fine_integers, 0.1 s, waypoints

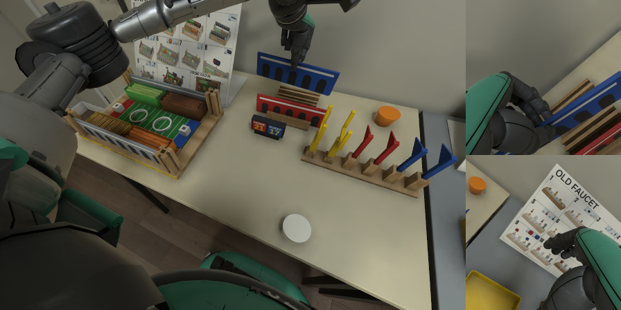R 402 -413 284, 0 0 -100, 100 2 0, 96, tips 15 -12 123, 21 106 124, 4 106 125, -13 107 122, -28 104 102. L 623 111 178, -1 0 -100, -99 11 1, 1, tips 15 -40 124, 21 -56 124, 4 -55 122, -10 -40 66, -21 -39 59. Base. Head 26 48. Camera 134 34 461, 48 29 -82, 43 -90 -7
40218,-41296,28446,-22003,-22395,-59,9600,1496,-1205,12306,2111,10565,12424,395,10632,12532,-1254,10668,12163,-2815,10435,10223,62263,11086,17793,20885,-23369,-37,113,1516,-3950,12449,2128,-5590,12355,415,-5535,12172,-1039,-4029,6568,-2119,-3945,5935,0,0,0,4551,8368

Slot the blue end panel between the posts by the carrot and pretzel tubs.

40195,-41255,28449,-22008,-22400,-52,9600,1492,-1200,12307,2113,10562,12425,393,10631,12533,-1256,10666,12164,-2816,10434,10224,57497,15706,19094,16845,-26392,-63,0,1480,-5310,11947,2080,-4974,12125,479,-4994,11910,-1052,-4035,6579,-2081,-3946,5932,-51,-17,-2,4542,8368
